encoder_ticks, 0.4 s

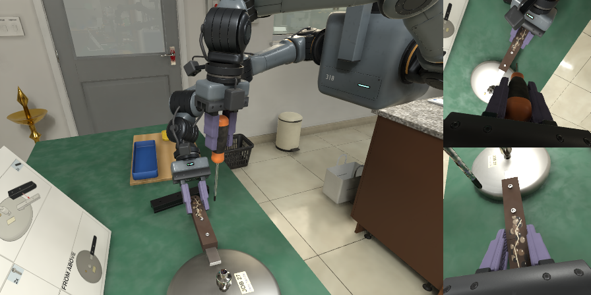R joints 79 2 -88 38 -49 23 -130, 671 91 55, 12 69 -71, 99 -17 0, 33. L joints 123 7 -131 60 -72 43 -122, 639 150 259, 8 -1 -100, -98 -17 -8, 30. Torso joints 393. Base. Camera 865 598 499, -41 -79 -45, -89 46 0
2945,2072,1046,2482,1488,2312,564,33,3447,2131,557,2726,1227,2533,663,30,393,0,0,2048

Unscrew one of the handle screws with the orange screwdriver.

2955,2011,1011,2411,1495,2356,560,0,3447,2132,558,2726,1227,2533,664,0,393,0,0,2022
